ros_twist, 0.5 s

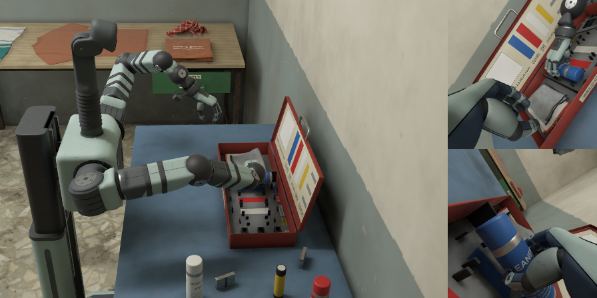R 571 164 53, 13 38 -92, 1 92 38, 34, tips 13 14 104, 18 60 105, 3 62 105, -11 64 102. L 426 299 225, 9 -2 -100, -98 17 -9, 23, tips 13 -21 104, 18 -57 105, 3 -57 105, -11 -57 103. Base. Camera 316 -1406 1132, 8 85 -52, 100 -8 3

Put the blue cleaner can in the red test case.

right_twist: {linear: {x: 0.001, y: -0.001, z: -0.023}, angular: {x: 0.00, y: 0.00, z: 0.00}}
right_gripper: {position: 0.019}
right_thumb: {thumb_x: 0.000, thumb_y: 0.000, thumb_z: 0.000}
right_index: {index_x: 0.000, index_y: 0.000, index_z: 0.000}
right_middle: {middle_x: 0.000, middle_y: 0.000, middle_z: 0.000}
right_ring: {ring_x: 0.000, ring_y: 0.000, ring_z: 0.000}
left_twist: {linear: {x: 0.000, y: 0.000, z: 0.000}, angular: {x: 0.00, y: 0.00, z: 0.00}}
left_gripper: {position: 0.023}
left_thumb: {thumb_x: 0.000, thumb_y: 0.000, thumb_z: 0.000}
left_index: {index_x: 0.000, index_y: 0.000, index_z: 0.000}
left_middle: {middle_x: 0.000, middle_y: 0.000, middle_z: 0.000}
left_ring: {ring_x: 0.000, ring_y: 0.000, ring_z: 0.000}
cmd_vel: {linear: {x: 0.000, y: 0.000}, angular: {z: 0.000}}
